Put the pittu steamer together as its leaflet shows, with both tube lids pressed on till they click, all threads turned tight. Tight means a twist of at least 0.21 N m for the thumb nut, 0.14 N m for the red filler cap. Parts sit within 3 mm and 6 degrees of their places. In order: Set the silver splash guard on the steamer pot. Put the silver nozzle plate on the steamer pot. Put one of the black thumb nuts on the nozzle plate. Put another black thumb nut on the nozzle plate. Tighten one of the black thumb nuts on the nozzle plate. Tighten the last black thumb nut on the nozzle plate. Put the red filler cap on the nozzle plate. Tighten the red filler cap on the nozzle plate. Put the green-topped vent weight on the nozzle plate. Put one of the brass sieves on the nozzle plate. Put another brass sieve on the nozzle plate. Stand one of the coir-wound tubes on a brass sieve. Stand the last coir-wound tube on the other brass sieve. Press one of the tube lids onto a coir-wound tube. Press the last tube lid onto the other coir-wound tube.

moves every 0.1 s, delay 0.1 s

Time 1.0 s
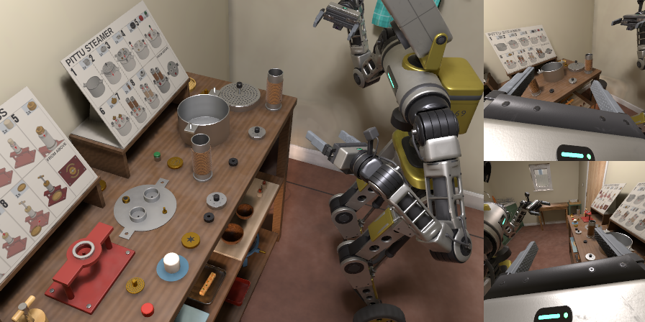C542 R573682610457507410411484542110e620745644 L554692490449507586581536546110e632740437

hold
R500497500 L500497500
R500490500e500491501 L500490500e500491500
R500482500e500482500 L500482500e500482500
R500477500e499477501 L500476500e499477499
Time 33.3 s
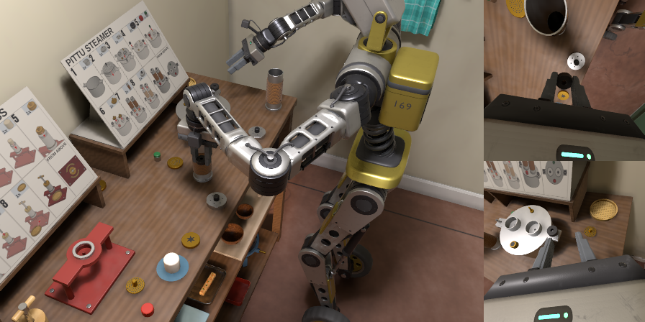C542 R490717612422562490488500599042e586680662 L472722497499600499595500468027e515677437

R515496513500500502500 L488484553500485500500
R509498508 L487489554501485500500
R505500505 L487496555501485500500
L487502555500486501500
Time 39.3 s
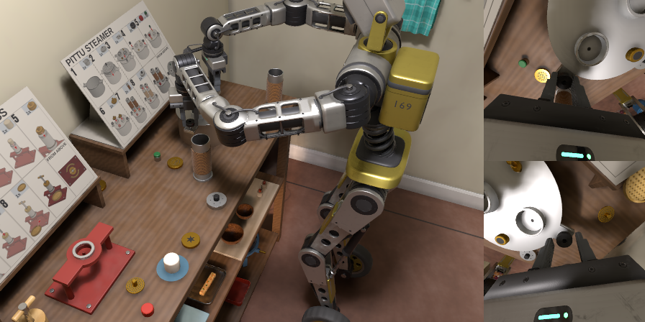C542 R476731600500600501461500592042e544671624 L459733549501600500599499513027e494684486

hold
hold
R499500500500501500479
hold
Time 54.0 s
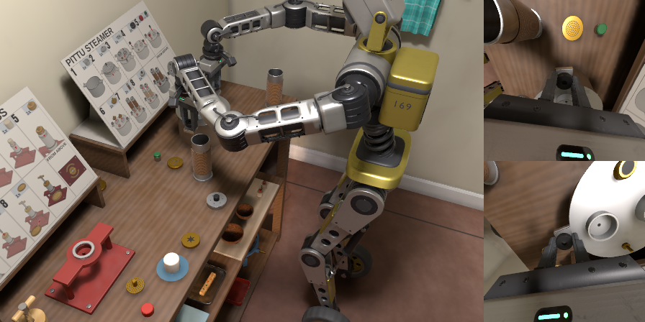C542 R476733600501600500444500417029e544673624 L459733549500600500425500566028e495689487

R500500500500554500500 L501500499500555500500
R500500500501553500500 L500500500500555501500
R500500500501553500500 L500500500500555501500
R500500500501554501500 L500500500500555501500
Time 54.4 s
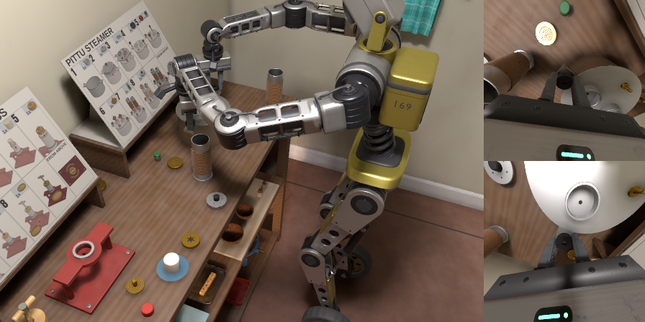C542 R476733600501600500402501482029e544673624 L459734549500600500496500600028e494687486

R500500500500554500500e501495501 L500500500500555500500
R500500500500554500500 L500500500500555500500
R500500500501554500500 L500500500500555500500
R500500500501553500500 L500500500500555500500
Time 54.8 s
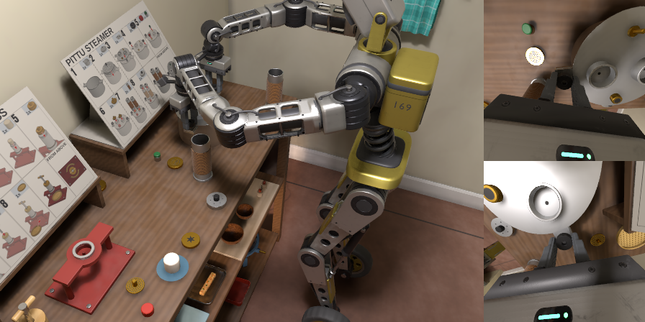C542 R476733600501600500418501557029e544672624 L459734549500600500570500572027e494685486

R500500500501553501500 L500500499501555500500
R500500500501554501500 L500500499500555500500
R500500500501554500500 L500500500500555500500
R499500500501553500500 L500500500500555500500
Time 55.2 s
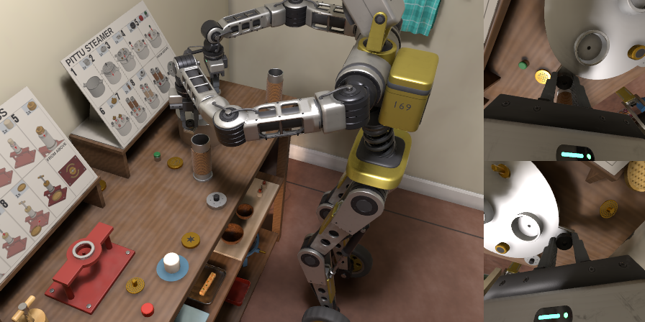C542 R476733600501600500483500599029e544672624 L459734549500600500600500499027e494683486

R499500501501553500500 L500500500500555500500
R500500501501554501500 L500500500500555500500
R500500501501554500500 L500500500500555500500
R500500501501554500500 L500500500500555500500
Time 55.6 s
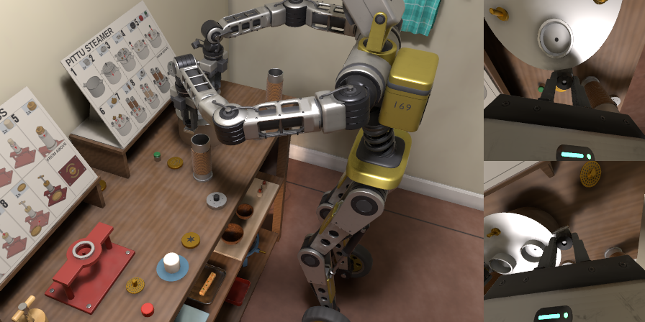C542 R476733600500600500566500576029e544672624 L459734549501600500560500420027e493682485

R500500501501554500500 L500500500500555500500
R500500501501553500500 L500500500501555500500
R500500501501553500500 L500500500501555500500
R500500501500554500500 L500500500500553501500
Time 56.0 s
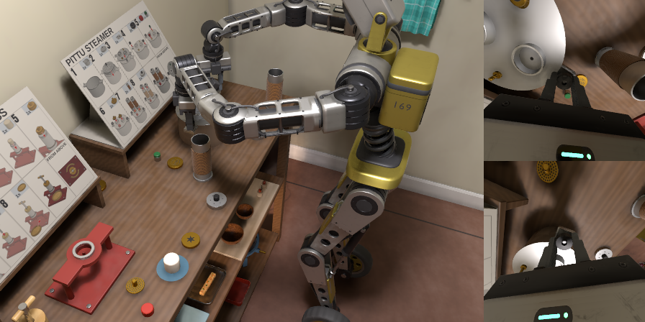C542 R476733600500600500599500517029e544671624 L459734549501600500494500400028e493681485

R500500501500554500500 L500500500500542501500
R501500501501552500500 L500500500500526500510
R501500501501541500500 L500500500500501500500
R500500501500526500510 L500500500500478500500
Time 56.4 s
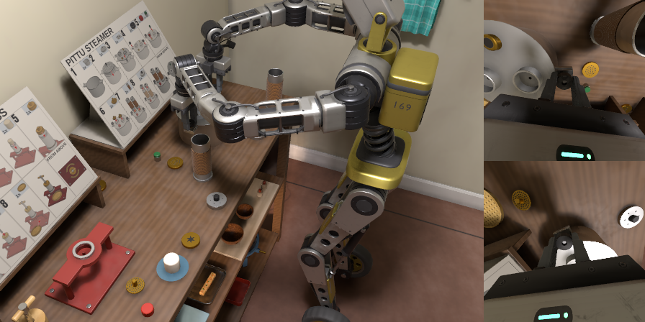C542 R476734600500600500583500444029e544671624 L459734549500600500446500416038e493680485

R500500500500501500508 L500500500500460500500
R500500500500478500500 L500500500500450500500
R500500499500461500500 L500500500500446500500
R500500499500451500500 L500500500500445500500
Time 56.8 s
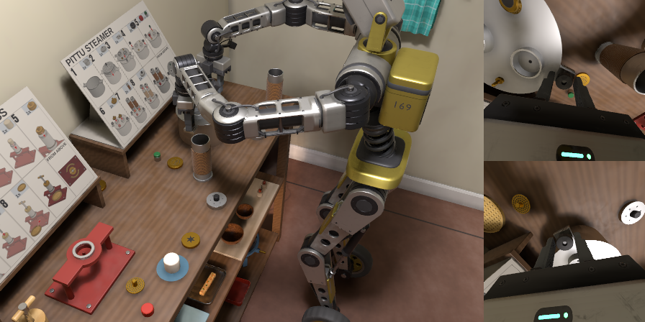C542 R476734600500600500587500451037e544671624 L459734549500600500504500400037e493681485

R500500500500447499500 L500500500500445500500
R500500500500447499500 L500500500500445500500
R500500500500447500500 L500500500500445500500
R500500500500446500500 L500500500500445500500
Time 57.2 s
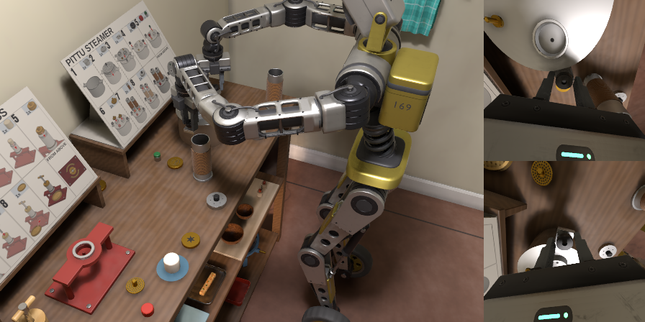C542 R476733600501600500597499526037e543672624 L459734549500600500575500434037e493682485

R500500500500446500500 L500500500500445500500
R500500500500446500500 L500500500500445500500
R500500500499447500500 L500500500500445500500
R500500500499447500500 L500500500500445500500
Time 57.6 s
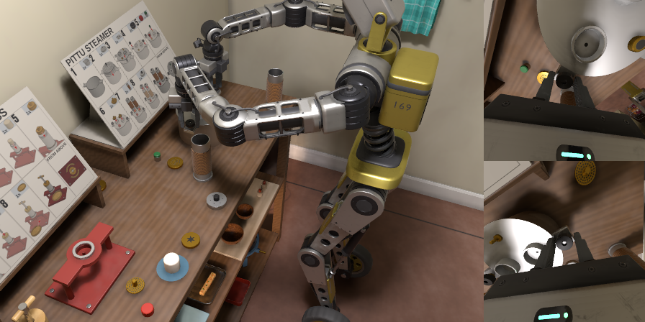C542 R476733600500600501549499587037e544672624 L459734548501600500600499509037e494683486

R500500500500447500500 L500500500500445500500
R500500500500446500500 L500500500500445500500
R500500500500446500500 L500500500500446500500
R500500500500447500500 L500500500500446500500
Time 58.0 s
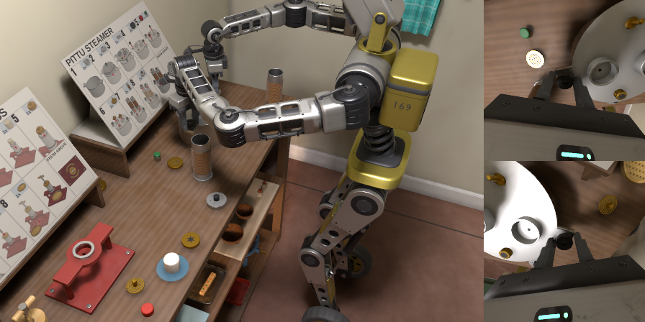C542 R476733600500600500473500596037e544672624 L459734549500600500562500579037e494684486

R500500500500447500500 L500500500500445500500
R500500500500446500500 L500500500500445500500
R500500500500446499500 L500500500500445500500
R500500500500447499500 L500501500500445500500
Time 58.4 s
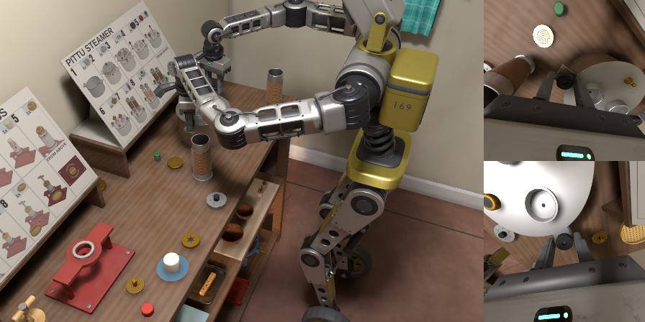C542 R476733600500600500413500548037e544673625 L459734549500600500486500599037e494686486

R500500500500447500500 L500500500500445499500e502508503
R500500500500446500500 L500500500500445499500
R500500500499446500500 L500500500500445500500
R500500500499447499500 L500500500500447500500
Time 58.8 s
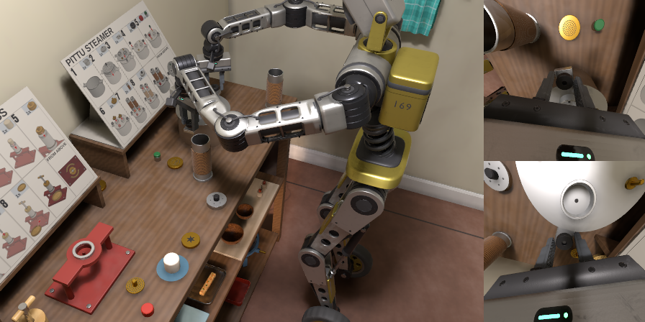C542 R476733600500600501404500472037e544673624 L459734549500600500418500558037e495689487

R500500500500447499500 L500500500500458500500
R500500500500446500500 L500500500500472500484
R500500500500446500500 L500500500500486500500
R500500500500449500500 L500500500500495500500
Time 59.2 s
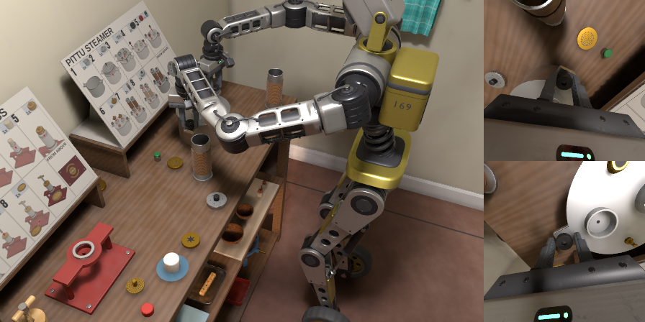C542 R476733600500600500452500412037e544673624 L459734548500600500400500508029e495690487

R500500500500460500500
R500500500500472500500
R500500500500486500500
R500500500500495500500
